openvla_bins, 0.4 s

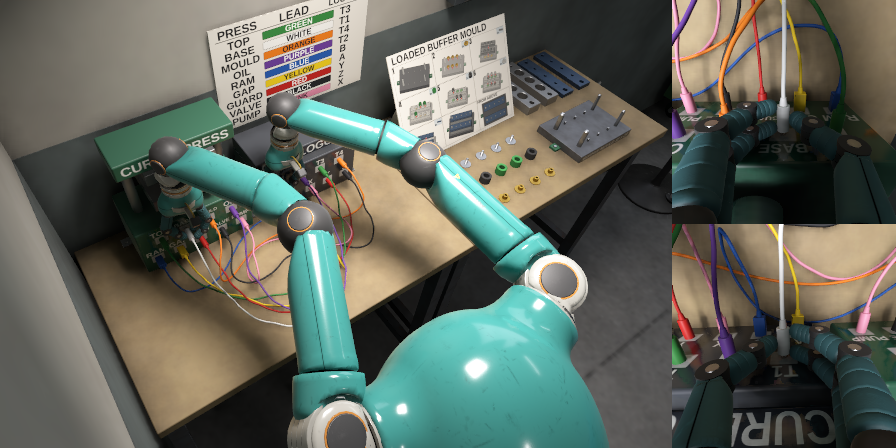R -121 -85 1239, -7 61 79, -81 42 -40, 11, tips 0 -15 146, 12 13 147, -12 13 146. L -321 18 1144, -7 61 79, -85 37 -36, 11, tips 0 14 146, 12 -15 147, -12 -14 147. Base. Camera 1025, 5 -62 -78

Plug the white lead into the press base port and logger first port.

131 132 127 128 119 117 30 128 128 128 128 128 128 128 129 128 132 133 127 128 135 137 30 128 129 128 128 129 128 128 128 128 128 128 128
